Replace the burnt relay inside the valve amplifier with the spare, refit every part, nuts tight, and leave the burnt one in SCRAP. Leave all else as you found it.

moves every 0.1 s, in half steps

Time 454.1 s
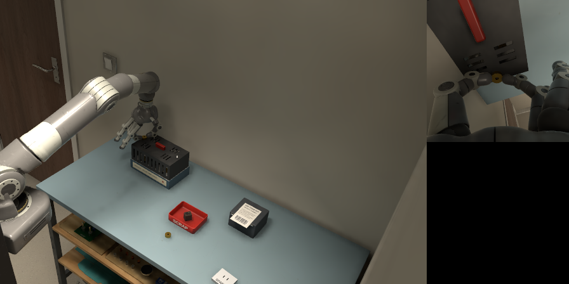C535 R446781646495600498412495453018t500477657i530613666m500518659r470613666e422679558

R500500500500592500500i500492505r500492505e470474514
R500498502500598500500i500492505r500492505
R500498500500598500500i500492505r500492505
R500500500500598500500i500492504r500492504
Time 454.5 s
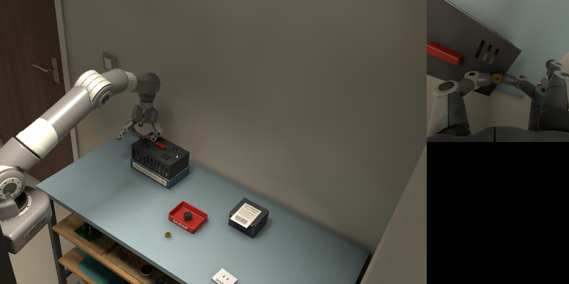C535 R446781646495600501403494524017t500477657i530603673m500518659r470603673e417674560

R500498500500598500500
R500498500500598500500i500496502r500496502
R500498500500598500500t500504499i500497501r500497501
R500498500500598500500
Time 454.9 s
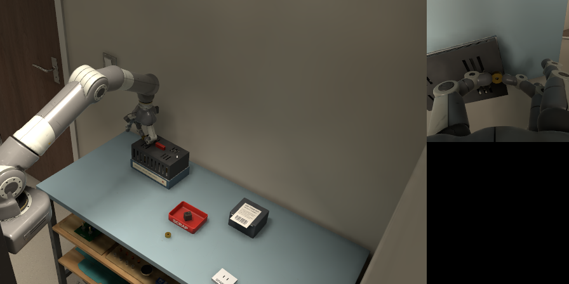C535 R446781646497600504446495584017t500477657i530597676m500518659r470596676e412670561

R498500500500596500500
R500498500500596500500
R500498500500598500500
R500500500500600498500
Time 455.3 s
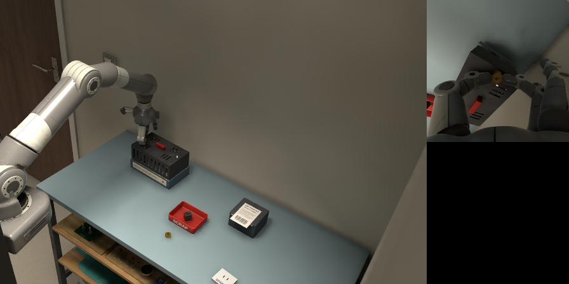C535 R447781646500600505518495598018t500477658i530595676m500518659r470595676e406668564

R498500500500598500500
R498498500500588500500
R500500500500570500500
R498500502500538500500
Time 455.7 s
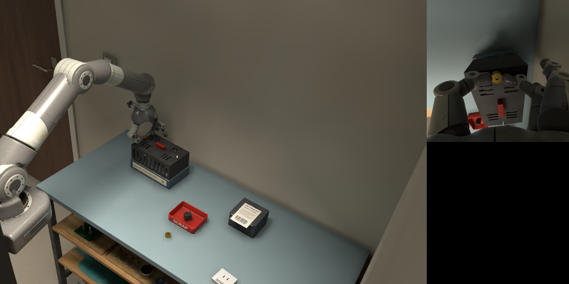C535 R447781646504600504575495566017t500477658i530595676m500518659r470595676e400668567

R498498502
hold
hold
Rt500503499m500495498
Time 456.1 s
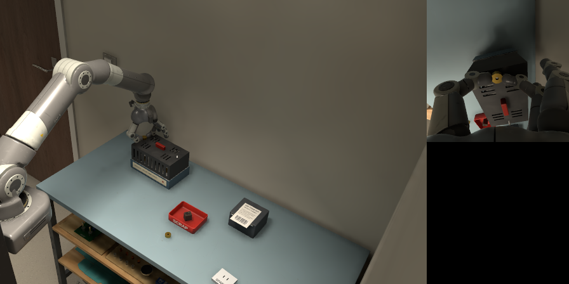C535 R447781646504600504578495563018t500477658i530595676m500518659r470595676e399668567

R498498502500490500500t500501500m500499500
R498498502500462500500t500499500m500501500
R498498502500434500500t500497500m500502500
R500500500500412500500t500496499m500503499
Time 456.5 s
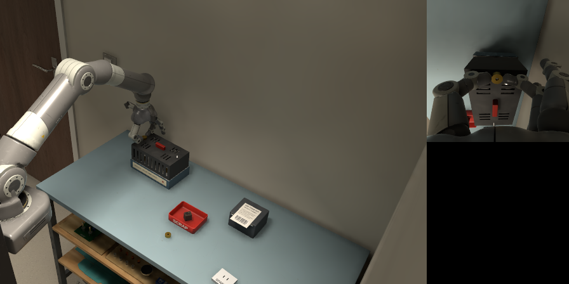C535 R446781646502600505551495586022t500475658i530595676m500520660r470595676e402668566

R500500500500402500500t500495499i500504498m500505499r500504498
R500500500500400500500t500496500i500515492m500505500r500515492
R500500500500398500500t500499501i500517491r500517491
R500500498500398500500i500516490r500516490
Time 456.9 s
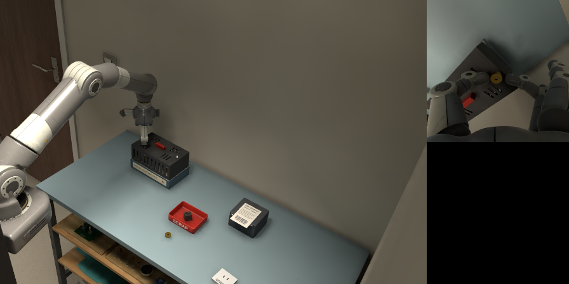C535 R446781646499600505476495597030t500471658i530610668m500525660r470610668e409669562

R500500498500402500500t500501500i500514490r500514490
R498500500500404500500i500512491r500512491
R498500500500404500500i500508493r500509493
R498502500500404500500i500504496
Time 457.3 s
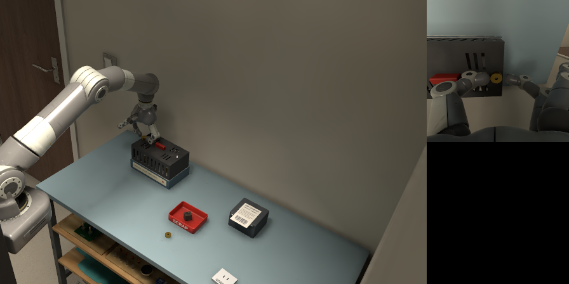C535 R446781646496600503416495554030t500472658i530623659m500525660r470623658e414671560

R500502498500402500500i500502498
R500500500500402500500
R500500498500404500500
R500500500500404500500e527526491
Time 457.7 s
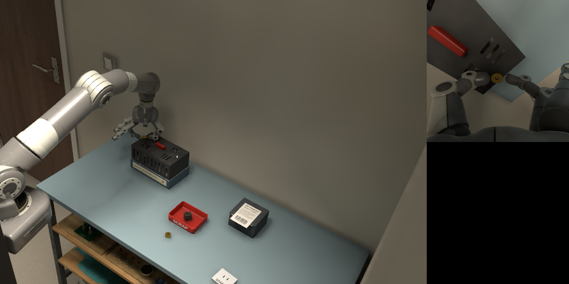C535 R446781646495600499402495482030t500472658i530625657m500525660r470624657e417675560

R500500498500408500500e536530489
R502502498500416500500
R500500500500438500500
R498500502500470500500
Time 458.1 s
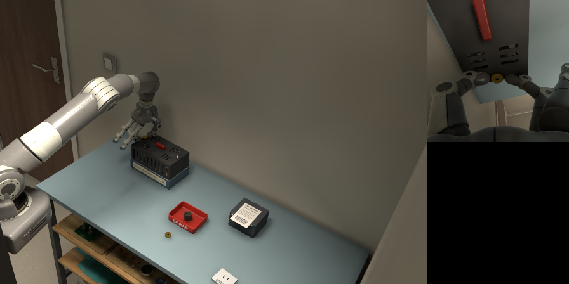C535 R446781645496600497425495434030t500472658i530625657m500525660r470624657e422679558

hold
hold
Rt500503500m500497500
Rt500505500m500496500
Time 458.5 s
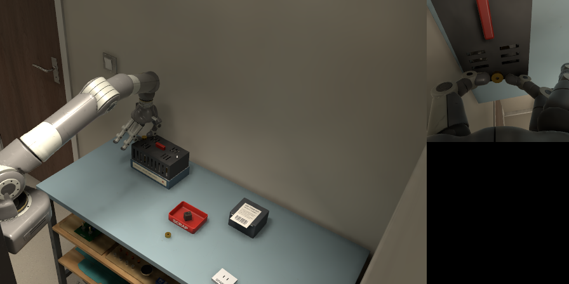C535 R446781646496600497426495433027t500473658i530625657m500524660r470624657e422680558

Rm500496500
Rt500504500m500496500
Rt500503500
Rt500499499i500499501m500499499r500499500
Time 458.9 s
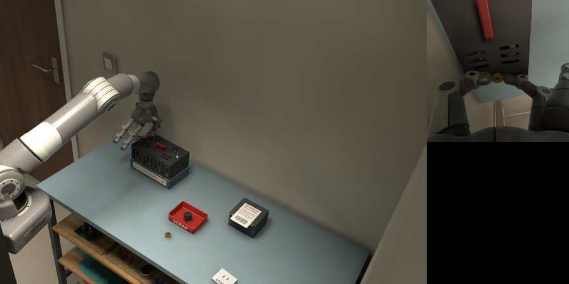C535 R446781646496600497426495433020t500477658i530625657m500520660r470624657e422680558

Rt500502498i500495505m500495497r500495504
Rt500504497i500493506m500491495r500493506
R500500498500504500500t500505497i500493506r500492506
R500498500500530500500t500507498i500492506m500491497r500492506
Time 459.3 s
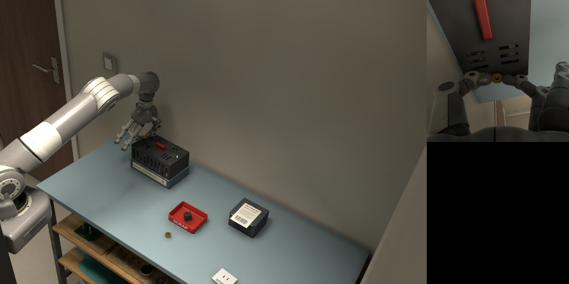C535 R446781645496600497423495436017t500477657i530618663m500518658r470616664e422680558

R500498500500562500500i500492506r500492506
R500498500500584500500i500492506m500491497r500492505e483482508
R500500500500594500500t500507497i500492505m500490496r500492505e472476512
R500500500500598500500i500492505r500492505
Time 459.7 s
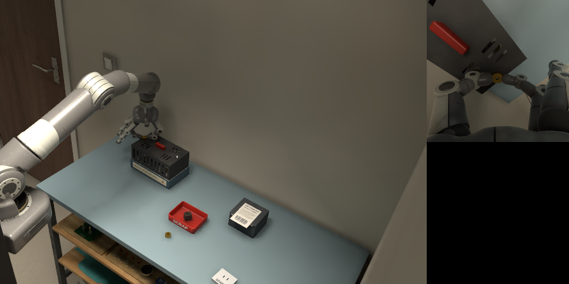C535 R446781646495600500400495496017t500478657i530607670m500518659r470606670e419676559

R500498500500598500500r500492505
R498500500500598500500i500494503r500492504
R498500500500598500500
R498500500500598500500t500506497i500496502m500491496r500495502
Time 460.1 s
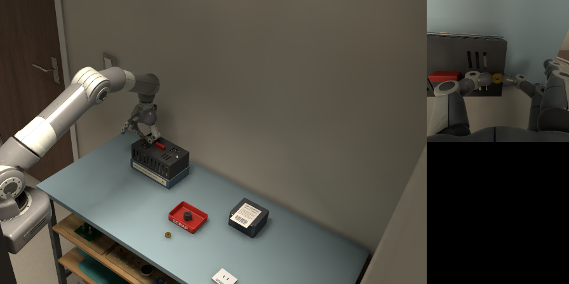C535 R446781646496600504425495566017t500478657i530600674m500518659r470598675e415672560

R500500500500598500500t500506498i500496502r500497502
R498500500500596500500i500496502m500492497
R498500500500596500500t500505498r500498501
R500500502500598500500i500497501
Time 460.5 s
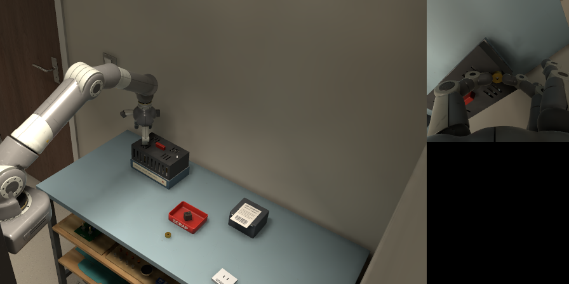C535 R447781646499600505490495599017t500478658i530597676m500518659r470595677e410669562

R498500502500598500500m500493497
R498500500500600500500
R498500500500598500500t500505498
R500500502500588500500
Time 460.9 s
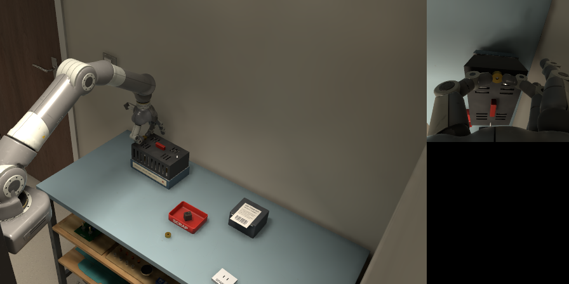C535 R447781646503600504560495580017t500478658i530595676m500518659r470594677e403668565

R500500502500570500500
R498500502500538500500t500504498m500494497
hold
hold
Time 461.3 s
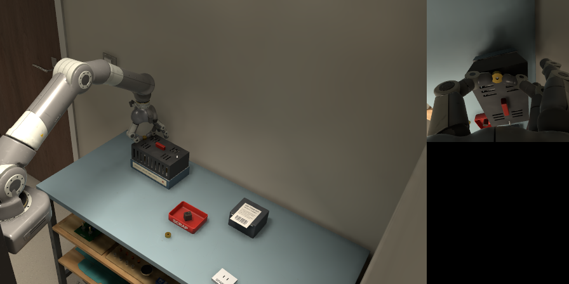C535 R447781646504600504578495562017t500477658i530595676m500518659r470594677e400668567

R500498502
R500498502498490500500t500502499m500497499
R498498502500462500500t500499500m500501500
R498498502500432500500t500498500m500502500
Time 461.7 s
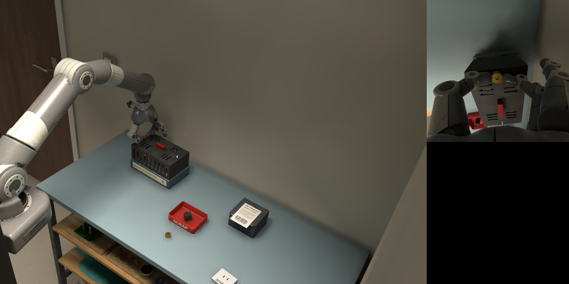C535 R447781646503600504565495576020t500476658i530595676m500519660r470594677e401668566

R498498502500412500500t500497500m500503500
R500500502500402500500t500496500m500503500
R500502500500398500500t500496500i500511494m500505500r500511494
R500502500500398500500t500496500i500517491r500517491
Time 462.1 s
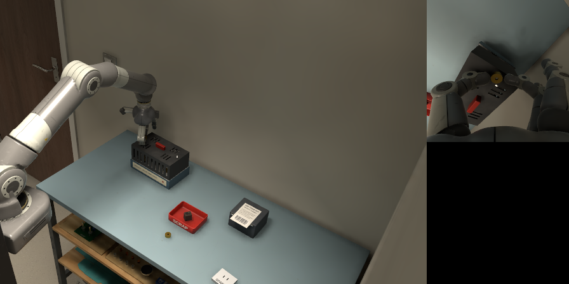C535 R446781646500600505495495600028t500472658i530600673m500524660r470600674e407668563

R500500500500400500500t500499500i500517490r500520488
R500500500500402500500i500516489r500516489
R500500500500402500500i500513490r500513490
R500500498500404500500i500510492r500509493
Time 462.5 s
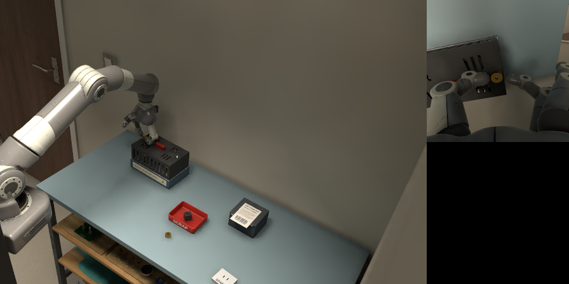C535 R446781646496600504428495569030t500472658i530620661m500525660r470620661e413671561

R498502498500404500500i500506495r500506495
R500500500500404500500
R500500500500402500500
R500502498500402500500
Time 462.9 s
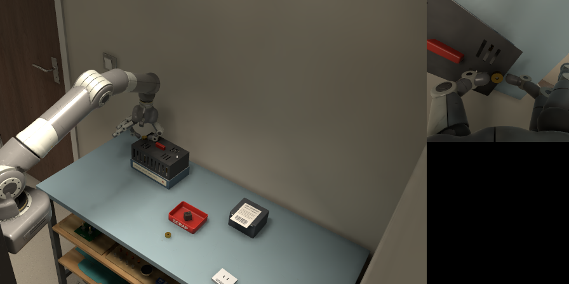C535 R446781646495600500400495501030t500472658i530624657m500526660r470624657e417675560

R498500500500404500500e529526492
R498500500500408500500e538532487
R504500499500418500500
R500500498500438500500
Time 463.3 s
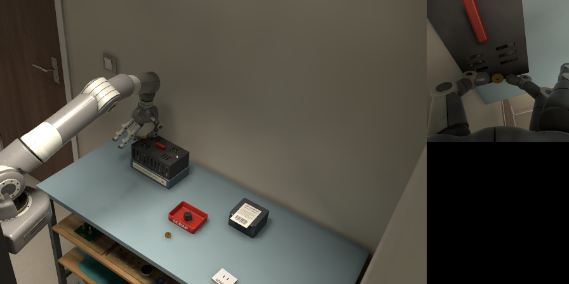C535 R446781646496600497421495439030t500472658i530624657m500526660r470624657e423680558

R498500500500470500500
R498500500
hold
R500500500
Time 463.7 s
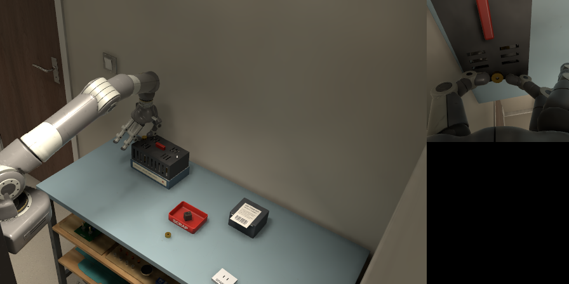C535 R446781645496600497426495433030t500472658i530624657m500526660r470624657e423680558

Rt500505500m500495500
hold
Rm500495500
Rt500503500m500496500
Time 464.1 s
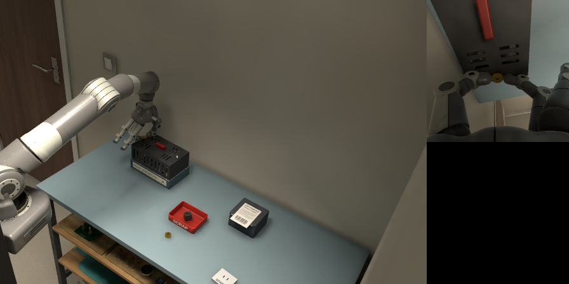C535 R446781646496600497426495433021t500476658i530624657m500520660r470624657e423680558

Rt500499500
Rt500500499i500499501m500497499r500499501
Rt500503497i500493506m500493496r500494505
Rt500506497m500490495r500493506
R500500500500514500500i500492506r500492506
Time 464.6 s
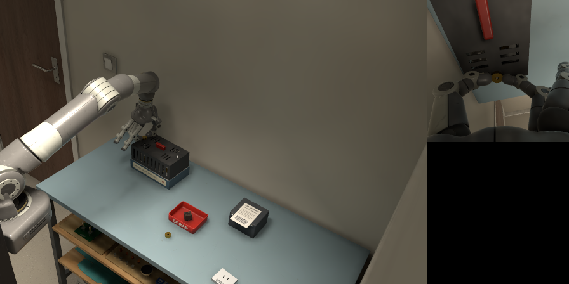C535 R446781645496600497426495433018t500477657i530619661m500518659r470620661e423680558

R500498500500546500500t500507498i500492506m500490496r500492506
R500498500500574500500i500492506r500492506
R500500502500590500500i500492505m500490496r500492505e472478514
R500500502500596500500i500492505r500492505
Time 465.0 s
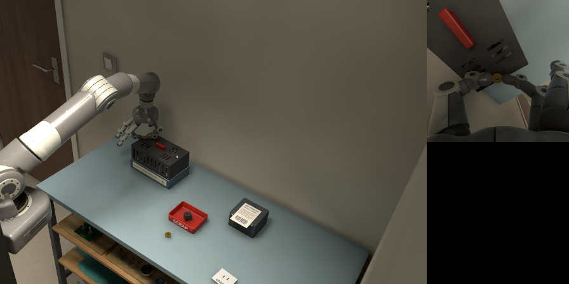C535 R446781646495600499403495477017t500478657i530610668m500518659r470610668e420677559

R500498502500598500500i500492505r500492505
R500500500500598500500t500505498i500492505m500491496r500492505
R500500500500598500500i500493504m500492496r500492504
R500498500500598500500t500504499m500493497r500493503
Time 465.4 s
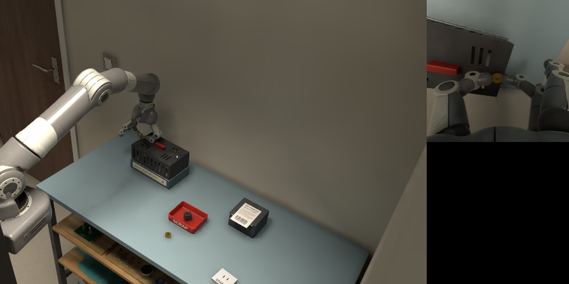C535 R446781646496600503414495550017t500477657i530600674m500518660r470600674e416673560

R500500500500596500500r500495502
R500500500500598500500i500498501m500494497r500497502
R498500500500598500500t500504498r500498501
R498500502500598500500
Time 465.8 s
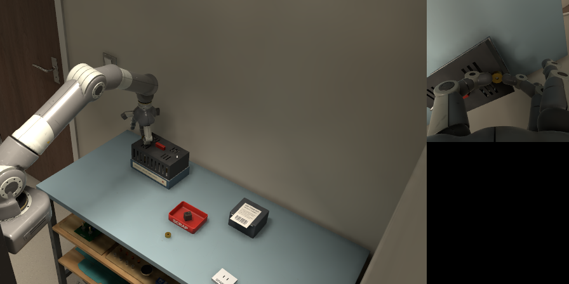C535 R446781646499600505471495596017t500477658i530598675m500518660r470595676e411669561

R500500502500598500500i500499500
R500500500500598500500
R500500500500600500500t500505498i500499500m500492497
R498500502500596500500t500506498i500498501m500490496
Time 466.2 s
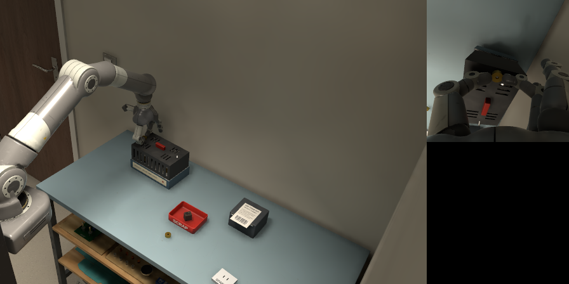C535 R447781646502600505545495589018t500477658i530596676m500518660r470595676e404668565

R498500502500584500500t500507497
R500500500500554500500
R500500500500522500500t500505498m500492497
R500502500m500493497
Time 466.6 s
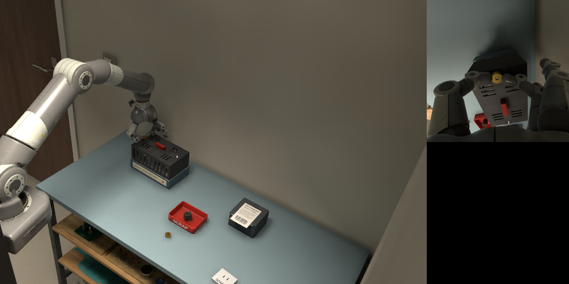C535 R446781646504600504578495562017t500477658i530595677m500518660r470595676e400668567

hold
Rt500504499m500494498
R502500500500498500500t500502500m500497499
R500500500500496500500t500499500m500499500
